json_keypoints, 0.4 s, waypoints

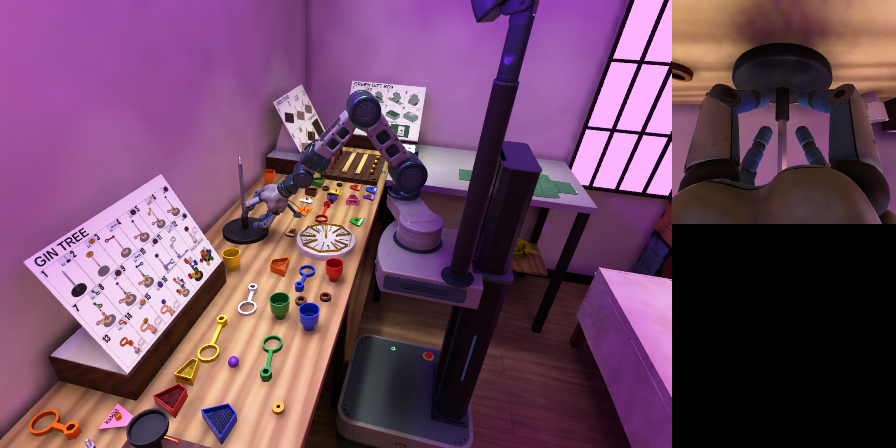R 642 -47 82, 70 0 -71, 50 71 50, 57, tips 0 -38 158, 38 0 158, 0 38 158, -38 0 158. Base. Camera 90 1104 802, 18 -84 -51, -97 -24 4
{"arm": {"points": [557.5, -47.4, 167.0, 622.7, -74.1, 62.7, 660.8, -19.5, 100.7], "thumb": [0.0, -37.8, 157.7], "index": [37.9, 0.0, 157.5], "middle": [0.0, 37.9, 157.6], "ring": [-37.9, 0.0, 157.5]}, "base": [0.0, 0.0, 0.000]}

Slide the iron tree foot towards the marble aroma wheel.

{"arm": {"points": [622.9, -49.3, 143.0, 688.8, -76.1, 39.0, 727.1, -21.9, 77.7], "thumb": [0.0, -38.5, 157.7], "index": [37.8, 0.0, 157.9], "middle": [0.0, 37.8, 157.9], "ring": [-37.8, 0.0, 157.9]}, "base": [0.2, 0.0, 0.001]}
